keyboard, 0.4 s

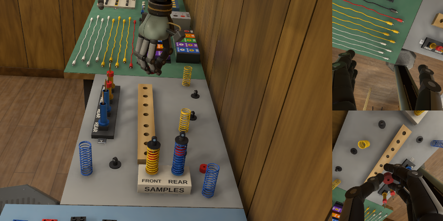R 1 415 832, -3 100 -3, -73 -4 -68, 15, tips 0 -16 144, 23 2 144, 0 16 147, -23 6 146. L -217 372 1265, 0 100 0, 27 0 -96, 126, tips 0 76 145, 23 -74 147, 0 -74 147, -23 -74 147. Base. Camera 1451, 5 55 83, 100 -8 0

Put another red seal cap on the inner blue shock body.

R> a73 f13 w18 q41 x14
